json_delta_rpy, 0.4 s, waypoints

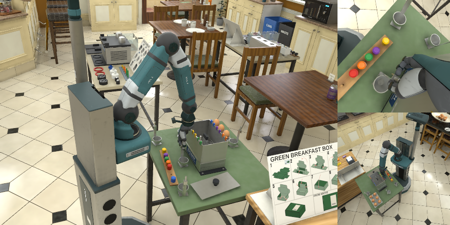R 364 -61 97, -23 -56 -80, 30 74 -60, 28, tips 19 53 118, 23 72 98, 4 120 123. Base. Camera -440 -996 1033, 51 69 -51, 82 -57 5

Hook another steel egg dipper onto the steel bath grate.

{"arm": {"position": {"x": 0.0, "y": 0.0, "z": 10.0}, "rotation": {"roll": 0.0, "pitch": 0.0, "yaw": 0.8}, "grip": 0.14, "thumb": {"thumb_x": 0.1, "thumb_y": 6.0, "thumb_z": -3.1}, "index": {"index_x": -0.1, "index_y": -0.9, "index_z": 0.3}, "middle": {"middle_x": 0.0, "middle_y": 0.2, "middle_z": 0.0}}, "base": {"forward": 0.1, "left": 0.0, "turn_left": 0.0}}
